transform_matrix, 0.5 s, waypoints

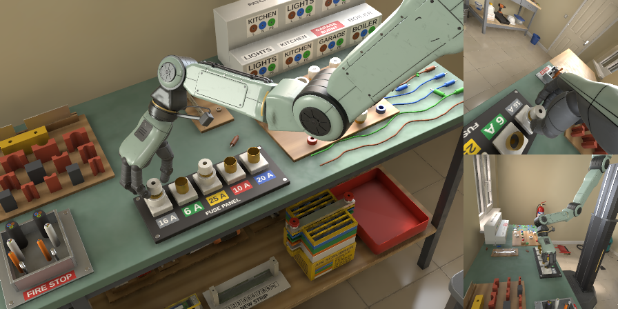R 523 368 87, 0 0 -100, -21 98 0, 35, tips 20 29 149, 31 83 150, 8 83 150, -13 48 79. Base. Camera -283 536 975, 64 -29 -71, -47 -88 -6
matrix: -0.978 -0.208 0.003 0.523 -0.208 0.978 0.001 0.368 -0.003 0.001 -1.000 0.087; gripper: 0.035; thumb: 0.020 0.029 0.149; index: 0.031 0.083 0.150; middle: 0.008 0.083 0.150; ring: -0.013 0.048 0.079
base: 0.000 0.000 0.000

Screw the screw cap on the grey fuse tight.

matrix: -0.824 -0.566 -0.002 0.524 -0.566 0.824 -0.003 0.367 0.003 -0.001 -1.000 0.089; gripper: 0.036; ring: -0.013 0.048 0.080
